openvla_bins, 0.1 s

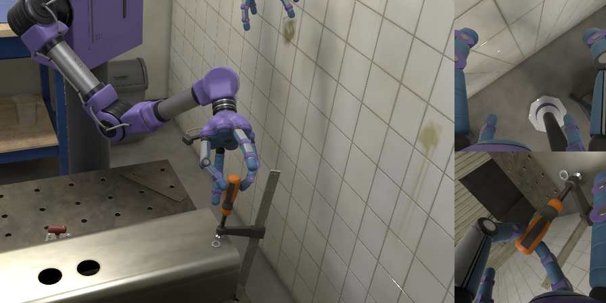R 14 76 1417, 11 92 -38, 93 4 36, 27, tips 0 -24 178, 124 0 174, 0 22 178, -116 0 177. L 152 -479 2072, 34 82 45, 52 24 -82, 195, tips 0 110 179, 110 0 179, 0 -110 179, -110 0 179. Camera 1136, 10 -83 -55

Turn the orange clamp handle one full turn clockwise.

128 128 128 132 113 119 44 128 125 128 130 128 126 128 131 128 125 128 126 128 128 128 128 128 128 255 128 128 128 128 128 128 128 128 128 128 128 128
